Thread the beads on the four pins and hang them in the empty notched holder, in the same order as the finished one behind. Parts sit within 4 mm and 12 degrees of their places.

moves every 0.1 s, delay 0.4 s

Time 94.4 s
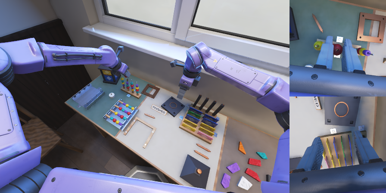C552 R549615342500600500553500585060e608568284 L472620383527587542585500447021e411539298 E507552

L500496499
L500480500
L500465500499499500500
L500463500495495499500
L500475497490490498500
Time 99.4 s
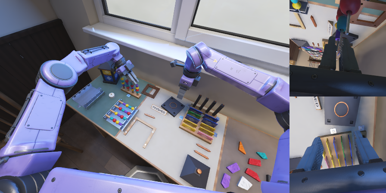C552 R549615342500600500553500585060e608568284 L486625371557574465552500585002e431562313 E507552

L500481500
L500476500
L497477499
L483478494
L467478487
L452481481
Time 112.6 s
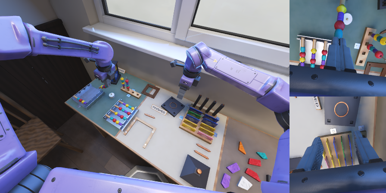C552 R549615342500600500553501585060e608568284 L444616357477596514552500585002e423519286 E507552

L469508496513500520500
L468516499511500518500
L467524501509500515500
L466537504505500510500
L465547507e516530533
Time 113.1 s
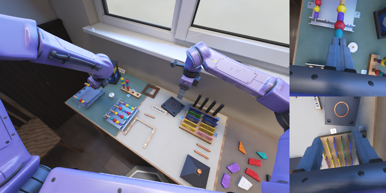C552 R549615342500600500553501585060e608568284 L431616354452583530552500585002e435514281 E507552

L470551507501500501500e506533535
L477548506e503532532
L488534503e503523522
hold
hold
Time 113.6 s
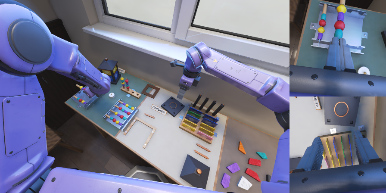C552 R549615342500600500553500585060e608568284 L415633356439570537552500585002e450523292 E507552

hold
hold
L499511500
L499520500
L499523500
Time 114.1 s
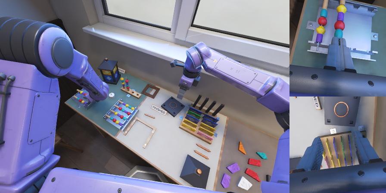C552 R549615342500600500553500585060e608568284 L412641357439570538552500585002e451529297 E507552

L500516500
L500508499
L500503499500500500528
hold
hold
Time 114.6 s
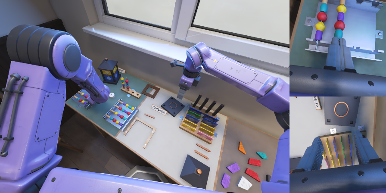C552 R549615342500600500553501585060e608568283 L412648357439570537552500585002e452534300 E507552

hold
L500498500
L498491501
L495484503
L485486510
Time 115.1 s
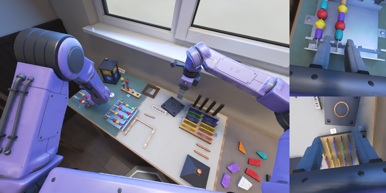C552 R549615342500600500553501585060e608568284 L412649357439570537552500585030e453535301 E507552

L475495515
L471509517e480513512
L475517515e484518514
L485515509e491515510
Le497508505
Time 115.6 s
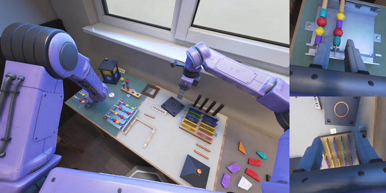C552 R549615343500600500553500585060e608568284 L407644360439570538552500585030e449532300 E507552

hold
L501499500501500500486
R500500500 L500500500
hold
hold
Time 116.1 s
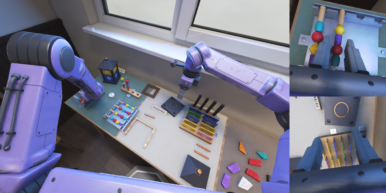C552 R549615342500600500553501585060e608568284 L401649363439570537552500585030e445537304 E507552

hold
L502500499
L504500497
hold
L503500498500500500510
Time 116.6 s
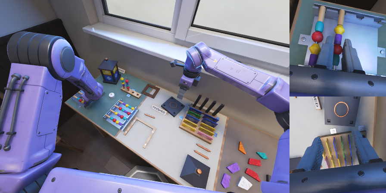C552 R549615342500600500553501585060e608568284 L401649364439570538552500585021e445537304 E507552

hold
hold
hold
L500497500
L501483500499500498500
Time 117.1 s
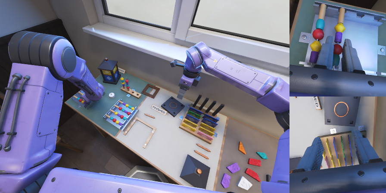C552 R549615342500600500553501585060e608568284 L402649363439569538552500585031e446537304 E507552

L502468501498499496500
L509465503497497490500e468469479
L516473505495495484500
L523482508494494479500
L526488511493494478484
L528490512493494478500
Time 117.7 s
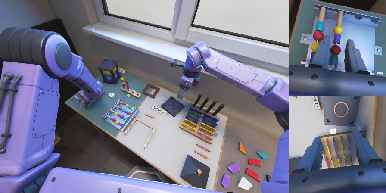C552 R549615342500600499553501585060e608568283 L402644363440571537552499585031e445533301 E507552

L530491512493494479500
L530491511493494478500
L531492511493494478500
L530492512494494478500
L531492512494494479500
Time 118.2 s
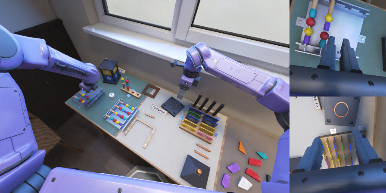C552 R549615342500600500553500585060e608568284 L412635366460588526544493590015e424527294 E507552

L531491512494494479500
L531491512493494478500
L531490512493494478500
L531490512494494478500
L531490512494494478500
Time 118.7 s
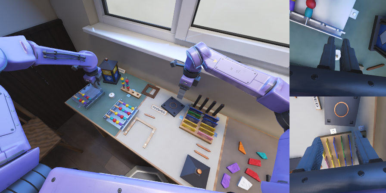C552 R549615342500600500553500585060e608568284 L425632372489598515532490594015e412533295 E507552

L531489512494494478500
L531489513493494478500
L531488513494494478500
L530488513494494478500
L530487513494494479500
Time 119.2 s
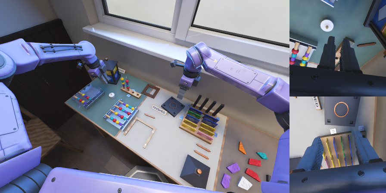C552 R549615342500600500553500585060e608568284 L440627378524597504519491598015e408544300 E507552

L530487513493494479500
L529488512494495480500
L520492509496496485500
hold
L502498501
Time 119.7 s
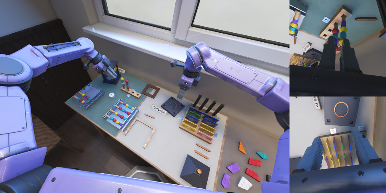C552 R549615342500600500553500585060e608568284 L454621384554584499508496600015e410554305 E507552

hold
hold
L500508500
L501515500
L501519499
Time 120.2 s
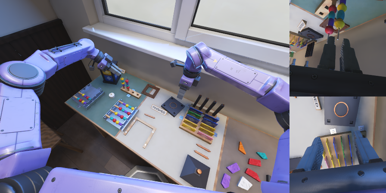C552 R549615342500600500553500585060e608568284 L460619386567574498503500600015e411558307 E507552

L500515500
L500509499
hold
hold
L500500500500500500486
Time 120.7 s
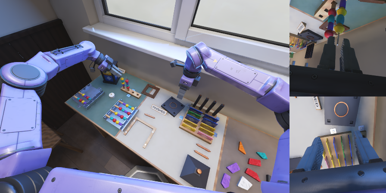C552 R549615342500600500553501585060e608568283 L461623386567574498503500600015e412561307 E507552

hold
hold
hold
L500499500
L500490500
